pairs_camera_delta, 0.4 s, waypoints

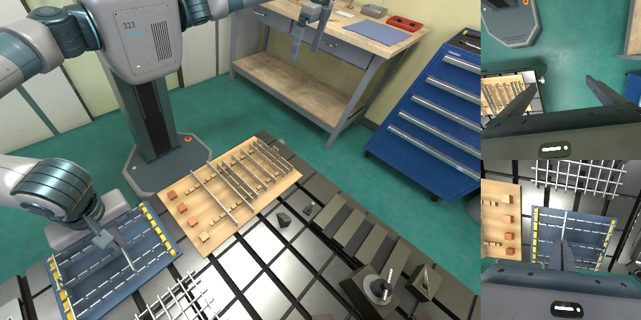R -293 203 519, -7 63 77, -75 48 -46, 3. L 248 -419 835, -8 63 77, 72 -50 48, 128. Base. Camera 662, 8 -63 -77

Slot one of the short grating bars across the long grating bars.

R: position x=-92 y=+58 z=-44 rotation rx=-0.2 ry=-0.2 rz=+0.2 grip=-3 | L: position x=+0 y=+0 z=+0
